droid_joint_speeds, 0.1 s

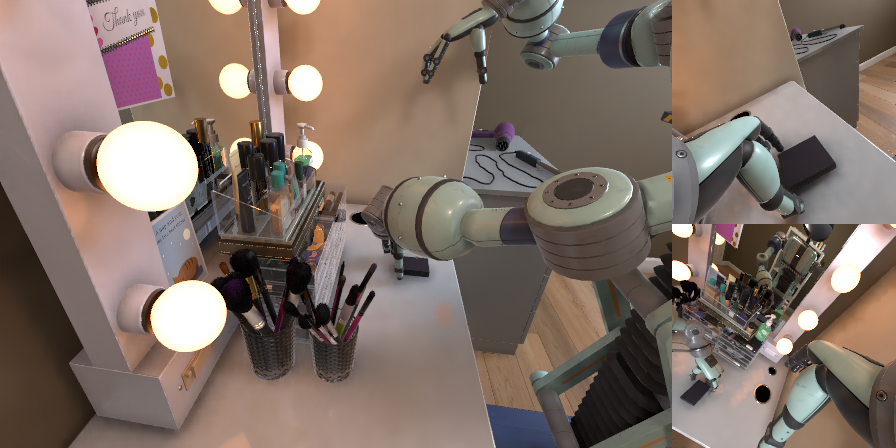R joints 59 72 -33 137 -109 96 -125, 429 -296 396, -1 0 -100, 100 0 -1, 96, tips 15 -12 123, 21 106 124, 4 106 125, -13 107 122. L joints 58 -1 -83 47 98 -54 -54, 510 -128 16, -17 0 -99, 1 100 0, 48, tips 15 -4 124, 15 -90 125, 6 -44 74, -10 -40 66. Torso joints 463. Camera 553 539 482, 14 -86 -49, -99 -16 1

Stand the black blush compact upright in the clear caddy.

[0.00, 0.00, 0.00, -0.01, 0.00, -0.01, -0.01, 0.00, 0.000, 0.000, 0.000, 0.000, 0.000, 0.000, 0.000, 0.000, 0.000, 0.000, 0.000, 0.000, -0.03, -0.03, 0.00, -0.06, -0.01, 0.02, -0.04, 0.50, 0.000, 0.000, 0.000, 0.000, 0.000, 0.000, 0.000, 0.000, 0.000, 0.000, 0.000, 0.000, 0.000]
